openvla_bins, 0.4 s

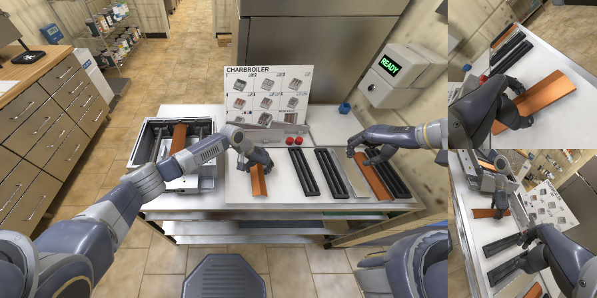R 401 25 500, 0 61 79, -64 -61 47, 26, tips 15 27 125, 24 68 126, 6 67 126, -10 40 66, -21 39 60. L 142 92 720, 1 62 79, -100 0 0, 58, tips 14 -10 124, 24 -81 126, 6 -84 125, -10 -40 66, -22 -39 59. Base. Head 0 52. Camera 647, 0 -61 -79

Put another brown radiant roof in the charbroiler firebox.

128 128 128 128 128 128 70 128 128 128 128 128 128 128 128 128 128 128 128 128 128 128 128 128 128 128 128 128 97 129 112 125 128 136 127 128 137 127 128 128 125 129 128 126 128 128 128 128 128
